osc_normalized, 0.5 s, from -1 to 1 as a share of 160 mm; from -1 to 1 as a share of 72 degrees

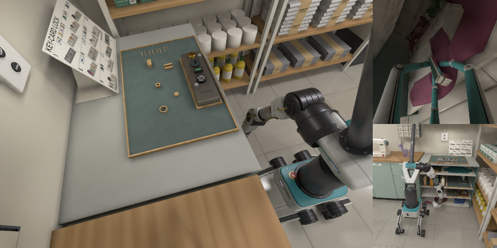R 489 -258 73, 88 18 -45, -42 -16 -89, 28, tips 0 -20 200, 18 10 199, -18 10 199. Base. Camera 673 123 1466, -7 -53 -84, -97 24 -7

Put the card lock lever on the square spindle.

[0.000, 0.000, 0.000, 0.000, 0.000, 0.000, 0.94, 0.000, 0.052, 0.000, -0.032, -0.017, 0.000, 0.032, -0.014, 0.004, 0.000, 0.000, 0.000]
